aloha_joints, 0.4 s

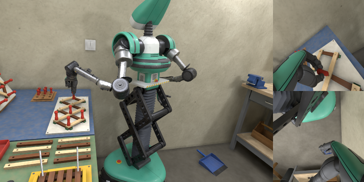R joints -55 10 0 132 0 -109 0, -55 -261 -18, -94 -18 -28, 29 -4 -96, 96, tips 15 -12 123, 21 106 124, 4 106 125, -13 107 122, -28 104 102. L joints -41 24 55 128 74 -78 -45, 243 447 117, 0 4 -100, -91 41 1, 12, tips 15 -32 124, 23 -58 125, 6 -60 126, -10 -43 56, -22 -41 51. Torso joints 317. Base. Camera -808 957 557, 64 -69 -34, -71 -70 9
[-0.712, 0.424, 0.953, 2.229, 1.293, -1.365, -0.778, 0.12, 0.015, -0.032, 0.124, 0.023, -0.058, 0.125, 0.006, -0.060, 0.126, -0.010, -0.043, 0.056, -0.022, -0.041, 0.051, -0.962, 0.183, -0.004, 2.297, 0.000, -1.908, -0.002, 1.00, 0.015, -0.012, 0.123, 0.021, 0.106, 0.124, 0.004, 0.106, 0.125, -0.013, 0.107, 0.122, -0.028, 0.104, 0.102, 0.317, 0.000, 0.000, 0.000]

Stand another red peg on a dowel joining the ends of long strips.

[-0.878, 0.212, 1.069, 2.316, 1.416, -1.416, -1.033, 0.00, 0.016, -0.046, 0.120, 0.022, -0.052, 0.123, 0.006, -0.052, 0.122, -0.010, -0.042, 0.056, -0.021, -0.041, 0.051, -0.960, 0.183, -0.006, 2.297, -0.001, -1.910, -0.001, 1.00, 0.015, -0.012, 0.123, 0.021, 0.106, 0.124, 0.004, 0.106, 0.125, -0.013, 0.107, 0.122, -0.028, 0.104, 0.102, 0.317, 0.000, 0.000, 0.000]
